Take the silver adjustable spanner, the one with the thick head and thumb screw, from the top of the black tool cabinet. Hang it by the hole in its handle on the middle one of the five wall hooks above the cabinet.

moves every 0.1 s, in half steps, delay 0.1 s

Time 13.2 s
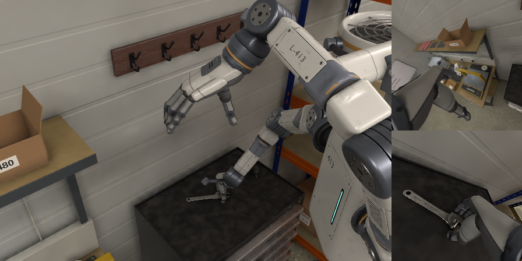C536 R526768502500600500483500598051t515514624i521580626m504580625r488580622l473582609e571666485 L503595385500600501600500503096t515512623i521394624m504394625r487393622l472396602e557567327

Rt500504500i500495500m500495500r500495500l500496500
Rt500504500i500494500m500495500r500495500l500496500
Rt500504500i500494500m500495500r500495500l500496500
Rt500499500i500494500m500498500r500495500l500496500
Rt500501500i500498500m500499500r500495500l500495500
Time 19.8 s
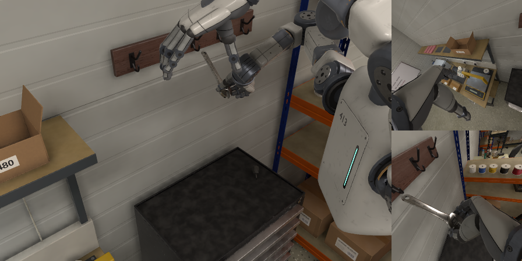C536 R523636497445570546576519562038t515519625i521572626m504573625r488569621l472569609e581591498 L503567386500600501600500503096t515512623i521394624m504394625r487393622l472396602e557539327

R487460500502512511500
R483452499502514514500
R482448501502516514500e481448485
R480454500503514512500e481444483
R482462501502512511500e486444479
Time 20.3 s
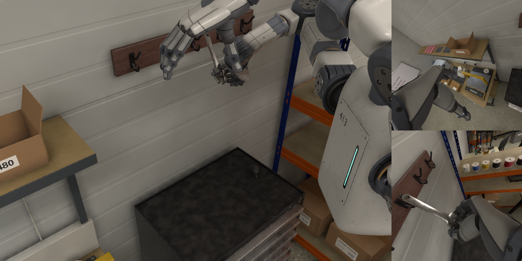C536 R519624498445563554582527551038t515519625i521572626m504573625r488569621l472569609e576579495 L503567386500600501600500503096t515512623i521394624m504394625r487393622l472396602e557538327

R486470502501510508500e491456483
R492478501502506507500e494468485
R496490499502502504500
hold
R500498500
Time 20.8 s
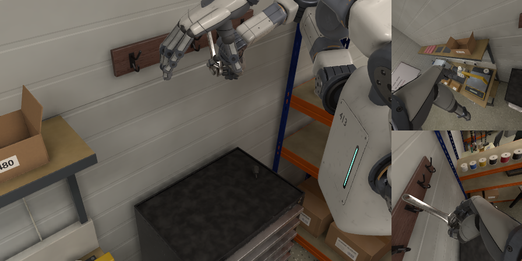C536 R517620498445560558583530547038t515519625i521572626m504573625r488569621l472569609e574572492 L503567386500600501600500503096t515512623i521394624m504394625r487393622l472396602e557539327

hold
hold
R498506506501504498500e492484491
R493514512502508494500e479474484
R491518516502510494500e473476482
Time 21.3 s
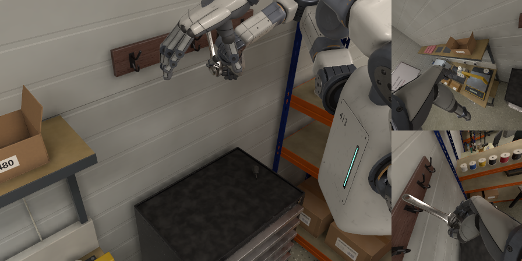C536 R516621500448561560585528545038t515519625i521572626m504573625r488569621l472569609e572569491 L503567386500600501600500503096t515512623i521394624m504394625r487393622l472396602e557538327

R490518513501508496500e477482485
R493514510e482486487
R494510508501502498500e486488489
R496506505e490492493
hold
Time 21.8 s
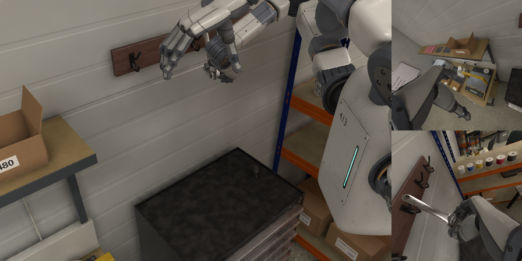C536 R514625503452562562587526542038t515519625i521572626m504573625r488569621l472569609e568565488 L503567386500600501600500503096t515512623i521394624m504394625r487393622l472396602e557539327

hold
R499502502
R496506505e493492492
R494508508e491486488
R494508505i500481494m500490497r501497500e490488490
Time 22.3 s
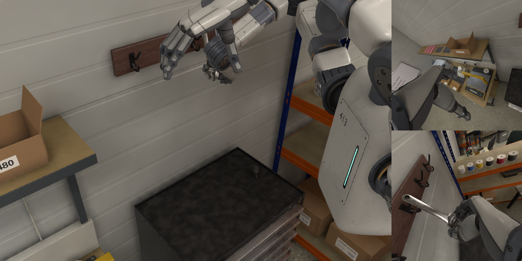C536 R513627504452562562587526542038t515519625i521572626m504573625r488569621l472569609e567564486 L503567386500600501600500503096t515512623i521394624m504394625r487393622l472396602e557539327

R495510506e491498496
R497512508502500501500
R496516512504498501500
R495522516507496500500
R495524516509496502500
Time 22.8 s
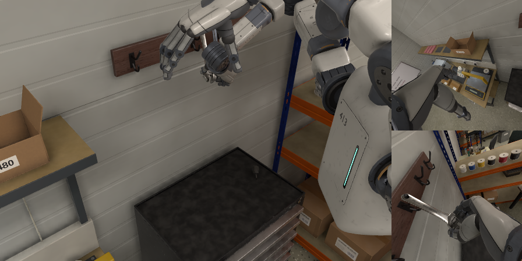C536 R512631507451560563587525544038t515519625i521572626m504573625r488570622l472569609e564565486 L503567386500600501600500503096t515512623i521394624m504394625r487393622l472396602e557538327

R497526518512494501500
R500526520513492500500
R503524522516492499500
R506522522518492499500
R507518518518490499500
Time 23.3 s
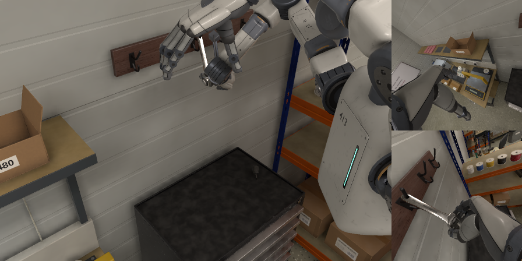C536 R512638513447552567583518552038t515519625i521572626m504573625r488570622l472569609e560568487 L503567386500600501600500503096t515512623i521394624m504394625r487393622l472396602e557538327

R508514519518490499500
R508514519520492500500
R507514520520492500500
R509514522518492499500
R507512520518492499500
